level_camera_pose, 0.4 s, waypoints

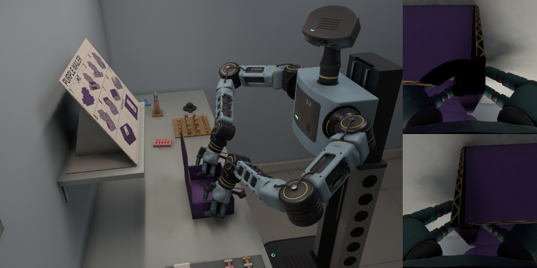R -35 840 1152, -46 88 -8, 13 -3 -99, 38, tips 19 -27 111, 19 27 112, -19 28 112, -19 -27 112. L -6 841 931, -46 89 -3, 13 4 -99, 38, tips 18 27 112, 19 -27 111, -19 -28 112, -19 27 112. Base. Camera 1620, -2 49 87, 100 4 0
R491710538454588492513497401038t500500500i500500500m500500500r500500500 L499710483454589497513504401038t500500500i500500500m500500500r500500500 B500500500

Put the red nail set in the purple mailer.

R492706538457590494514500401038m500501500r500499500 L499706483457590494513500401038
